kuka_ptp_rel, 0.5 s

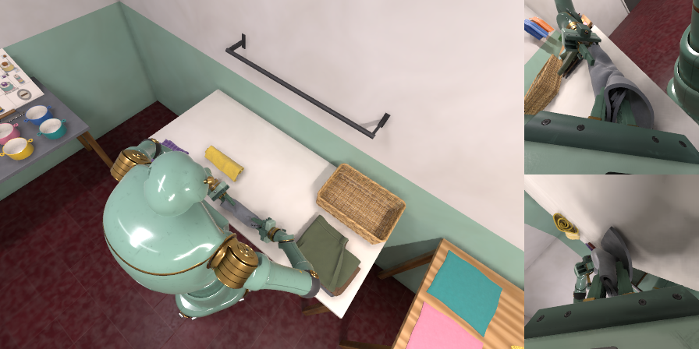R joints 39 45 -91 84 -35 39 -14, 314 -90 46, -1 91 -40, -53 -35 -77, 17. L joints 38 42 -92 87 -34 32 -10, 307 60 47, 0 -91 -41, -55 34 -77, 17. Torso joints 427. Base. Camera -58 -362 1288, 42 29 -86, 64 -76 6

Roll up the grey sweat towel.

R: PTP_REL {A1 1.29, A2 -1.00, A3 -2.18, A4 -0.45, A5 3.02, A6 -1.26, A7 9.66}
R: GRIP(11.9)
L: PTP_REL {A1 1.04, A2 -0.19, A3 -1.86, A4 -0.60, A5 3.39, A6 -0.30, A7 8.57}
L: GRIP(11.6)
